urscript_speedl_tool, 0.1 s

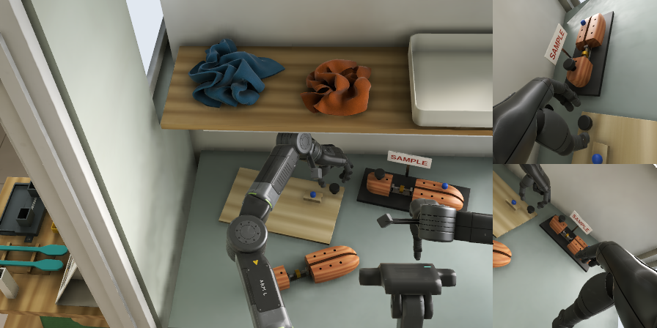R 284 1347 874, 0 100 0, 11 0 99, 96, tips 15 -12 123, 21 106 124, 4 106 125, -13 107 122, -28 104 102. L 118 1501 1161, 0 100 -1, -94 0 -33, 44, tips 15 -17 124, 24 -76 125, 7 -76 125, -10 -40 66, -21 -39 60. Base. Camera 1580, -6 77 63, 100 8 0

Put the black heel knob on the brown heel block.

speedl(in_tool([0.000, 0.000, 0.000, 0.00, 0.00, 0.00]), a=5) # right
rq_move(0) # right
set_thumb([0.000, 0.000, 0.000]) # right
set_index([0.000, 0.000, 0.000]) # right
set_middle([0.000, 0.000, 0.000]) # right
set_ring([0.000, 0.000, 0.000]) # right
set_little([0.000, 0.000, 0.000]) # right
speedl(in_tool([-0.015, -0.015, 0.001, 0.00, 0.00, -0.12]), a=5) # left
rq_move(138) # left
set_thumb([0.000, 0.000, 0.000]) # left
set_index([0.000, 0.000, 0.000]) # left
set_middle([0.000, 0.000, 0.000]) # left
set_ring([0.000, 0.000, 0.000]) # left
set_little([0.000, 0.000, 0.000]) # left
set_base([0.000, 0.000, 0.00])
